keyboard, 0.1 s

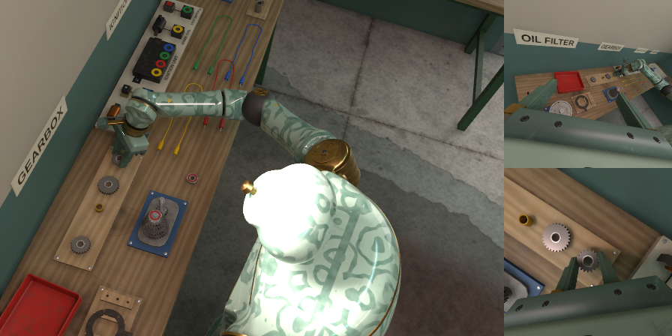R -177 1338 820, -32 93 -17, -50 -1 87, 36. L -142 1006 177, -47 48 75, 75 -24 62, 110. Base. Camera 1378, 12 85 52, 99 -14 0

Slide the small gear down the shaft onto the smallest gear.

R> d9 r17 s11 q4 x36
